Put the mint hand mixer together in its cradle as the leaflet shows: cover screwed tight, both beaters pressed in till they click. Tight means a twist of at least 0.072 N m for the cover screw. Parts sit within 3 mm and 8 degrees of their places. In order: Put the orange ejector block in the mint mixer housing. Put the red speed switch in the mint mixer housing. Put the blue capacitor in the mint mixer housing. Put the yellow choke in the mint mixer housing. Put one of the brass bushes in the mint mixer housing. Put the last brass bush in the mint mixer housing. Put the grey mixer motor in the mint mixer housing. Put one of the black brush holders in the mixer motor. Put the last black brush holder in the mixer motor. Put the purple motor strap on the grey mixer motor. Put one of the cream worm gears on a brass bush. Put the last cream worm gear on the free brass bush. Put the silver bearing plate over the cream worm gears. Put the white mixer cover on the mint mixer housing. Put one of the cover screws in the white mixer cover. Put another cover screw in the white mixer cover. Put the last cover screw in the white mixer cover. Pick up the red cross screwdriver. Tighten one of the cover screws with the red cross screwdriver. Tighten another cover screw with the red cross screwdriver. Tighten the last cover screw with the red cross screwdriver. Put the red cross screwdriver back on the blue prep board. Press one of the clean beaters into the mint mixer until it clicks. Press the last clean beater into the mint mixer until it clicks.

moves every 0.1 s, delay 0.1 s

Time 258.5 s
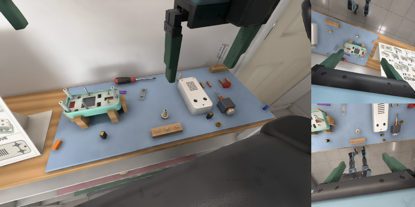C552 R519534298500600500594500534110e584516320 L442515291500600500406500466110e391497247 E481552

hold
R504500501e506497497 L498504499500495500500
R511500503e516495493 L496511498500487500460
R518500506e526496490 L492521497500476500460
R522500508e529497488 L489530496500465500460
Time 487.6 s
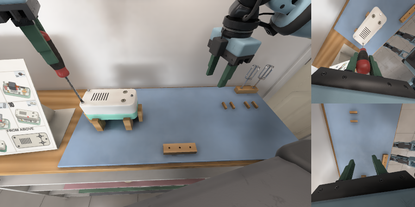C548 R545558330500600500527500404052e614521300 L442533317499600501530501405031e396501259 E485548

L500504500499559500500e497513507
L500504500499558500500e497512506
L500504500499559500500e498511506
L500504501498559500500e498513506
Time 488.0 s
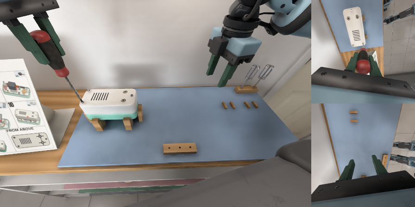C548 R545557330500600500527500404052e614521301 L442533317499600501447501415031e395505262 E485548

L500504501498558500500e499513507
L500504500499558500500e498511505
L500504500499559500500e499510505
L500504500499555500500e499510505
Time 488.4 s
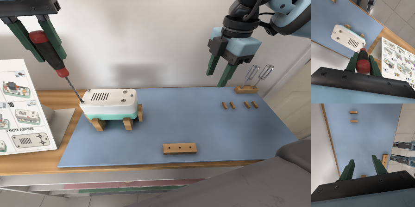C548 R545558330500600500527500404052e614521301 L441533317499600501401499485031e395509264 E485548

L500504501499535500500e499507503
hold
hold
hold
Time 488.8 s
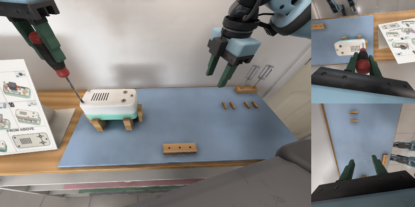C548 R545558330500600500527500404052e614521301 L441533317499600501403499526031e395511265 E485548

L500498500499499499500e501495498
L500493500499493499500e503491497
L501492500500474500500e503490496
L500496500501455500500e501490495
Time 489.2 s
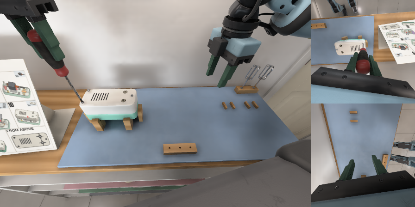C548 R545557330500600500527500404052e615520300 L442531317500600500401500517031e396507264 E485548

L500499499501445500500
L500500500500443500500
L500499500500443499500
L500499500500443499500e501489493
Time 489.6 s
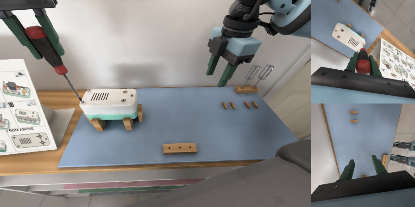C548 R545557330500600500527500404052e615520300 L442531317499600500420499440031e396504262 E485548

L500500500500443500500
L500500500501444500500
L500500500501443500500
L499500500500443500500e503488493
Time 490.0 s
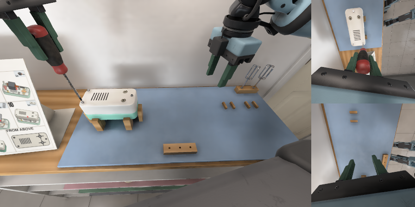C548 R545557330500600500527500404052e614520300 L442530317500600501493501400031e396500259 E485548

L500499500500443500500
L500499500501443500500
L500500500500443500500e504488493
L500500500500443499500
